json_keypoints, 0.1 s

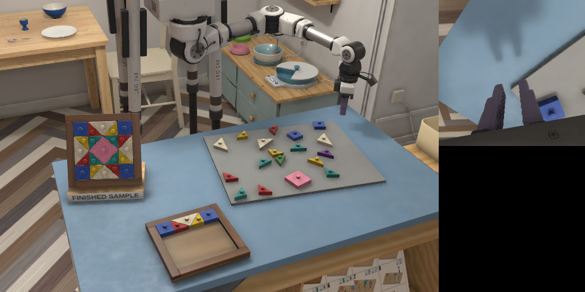R 519 492 64, 0 0 -100, 81 -58 0, 20. Base. Camera 1810 -553 936, -77 33 -54, 39 92 1
{"arm": {"points": [519.0, 492.0, 183.8, 502.3, 503.6, 63.9, 534.8, 480.4, 63.8]}, "base": [0.0, 0.0, 0.000]}

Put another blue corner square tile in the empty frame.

{"arm": {"points": [519.3, 491.7, 184.0, 502.5, 503.4, 64.1, 535.0, 480.2, 63.9]}, "base": [0.9, -2.4, 0.000]}
